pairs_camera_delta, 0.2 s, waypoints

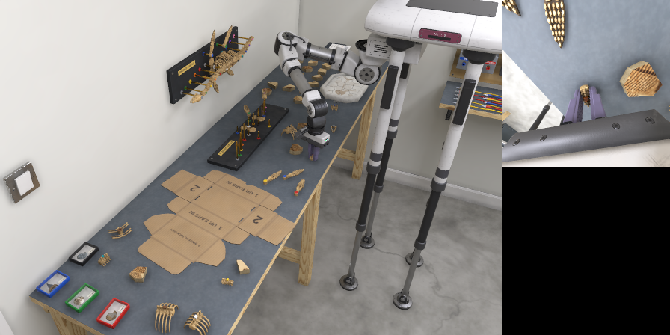R 256 -46 1810, 1 80 60, -71 -41 57, 14. Base. Camera 1062, -1 -80 -60

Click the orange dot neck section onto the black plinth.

position x=+0 y=-20 z=-15 rotation rx=+0.2 ry=-0.1 rz=+0.0 grip=-14 | base forward=+0 left=+0 turn_left=+0.0
